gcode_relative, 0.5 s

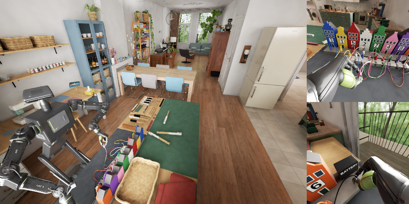R 670 -404 68, 52 34 -79, 56 -83 1, 0, tips 18 36 124, 17 53 124, 6 44 69, -10 40 61, -21 39 55. L 469 58 116, 25 -57 -78, -91 -41 1, 1, tips 15 -37 123, 16 -60 126, 7 -45 62, -10 -43 56, -22 -42 50. Base. Camera 1191 -595 1077, -27 82 -51, 95 31 -2

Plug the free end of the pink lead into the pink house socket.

T1 G91 G1 X0.3 Y-0.3 Z-0.3 A0.0 B0.0 C0.0 S10.3
T1 M100 (thumb) 0.1 -2.1 -0.1
T1 M100 (index) -0.1 2.0 -0.1
T1 M100 (middle) 0.0 0.6 1.1
T1 M100 (ring) 0.5 -0.3 2.0
T2 G91 G1 X0.0 Y-0.2 Z0.0 A0.0 B0.0 C0.0 S0.0
